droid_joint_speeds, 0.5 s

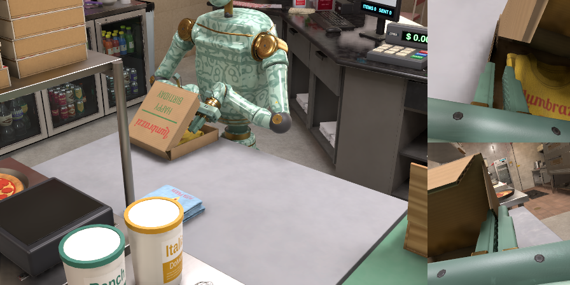R joints 25 33 -77 128 -44 -101 117, 409 -115 1017, 98 -6 19, -5 -100 -7, 2. L joints 34 35 -72 138 21 -120 117, 410 126 940, 85 3 -53, 5 -100 3, 12. Torso joints 342. Base. Camera 1730 1556 1810, -64 -64 -43, -70 71 -1

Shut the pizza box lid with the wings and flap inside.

[0.00, 0.00, 0.00, 0.00, 0.00, 0.00, 0.00, 1.00, 0.12, 0.30, -0.04, 0.07, 0.05, 0.36, -0.15, 0.85, 0.000, 0.000, 0.000, 0.000]
